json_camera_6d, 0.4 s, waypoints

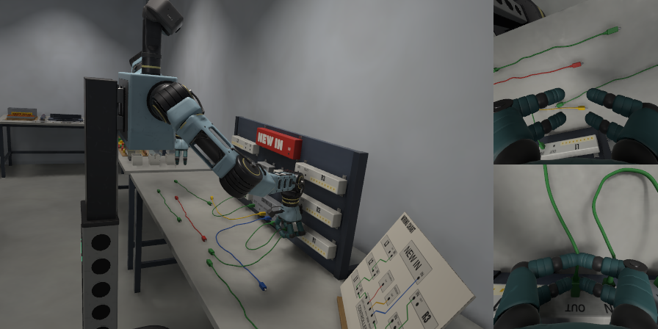R 148 268 1268, -3 97 26, -47 -24 85, 0, tips 19 -3 108, 19 7 109, -19 11 108, -19 -11 108. L -317 5 1708, -6 97 22, -15 -23 96, 24, tips 19 20 109, 19 -20 109, -19 -20 109, -19 20 109. Base. Camera 589, 9 -97 -22
{"right": {"position": [0.148, 0.268, 1.268], "rotation": [-0.881, 0.095, -0.464, -0.473, -0.242, 0.847], "gripper": 0.000, "thumb": [0.019, -0.003, 0.108], "index": [0.019, 0.007, 0.109], "middle": [-0.019, 0.011, 0.108], "ring": [-0.019, -0.011, 0.108]}, "left": {"position": [-0.317, 0.005, 1.708], "rotation": [-0.986, -0.027, -0.162, -0.152, -0.231, 0.961], "gripper": 0.024, "thumb": [0.019, 0.020, 0.109], "index": [0.019, -0.020, 0.109], "middle": [-0.019, -0.020, 0.109], "ring": [-0.019, 0.020, 0.109]}, "base": [0.000, 0.000, 0.000]}

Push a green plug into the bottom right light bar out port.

{"right": {"position": [0.149, 0.268, 1.269], "rotation": [-0.881, 0.091, -0.463, -0.471, -0.243, 0.848], "gripper": 0.000, "thumb": [0.019, 0.011, 0.094], "index": [0.019, -0.014, 0.085], "middle": [-0.019, -0.010, 0.087], "ring": [-0.019, 0.010, 0.086]}, "left": {"position": [-0.315, 0.006, 1.709], "rotation": [-0.986, -0.029, -0.163, -0.152, -0.230, 0.961], "gripper": 0.024, "thumb": [0.019, 0.020, 0.109], "index": [0.019, -0.021, 0.109], "middle": [-0.019, -0.021, 0.109], "ring": [-0.019, 0.021, 0.109]}, "base": [0.000, 0.000, 0.000]}
